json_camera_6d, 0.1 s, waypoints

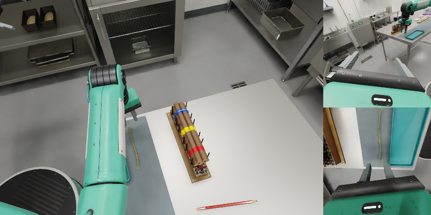R -110 42 687, 11 53 84, -89 42 -15, 36. L -535 -350 766, 96 27 9, -26 96 -12, 110. Camera 1518, -3 -54 -84
{"right": {"position": [-0.110, 0.042, 0.687], "rotation": [0.437, 0.734, -0.520, -0.893, 0.423, -0.153], "gripper": 0.036}, "left": {"position": [-0.535, -0.350, 0.766], "rotation": [0.124, -0.093, -0.988, -0.258, 0.958, -0.123], "gripper": 0.110}}

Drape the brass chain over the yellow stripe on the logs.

{"right": {"position": [-0.114, 0.049, 0.702], "rotation": [0.383, 0.771, -0.508, -0.923, 0.339, -0.181], "gripper": 0.036}, "left": {"position": [-0.535, -0.350, 0.766], "rotation": [0.122, -0.093, -0.988, -0.257, 0.959, -0.122], "gripper": 0.110}}
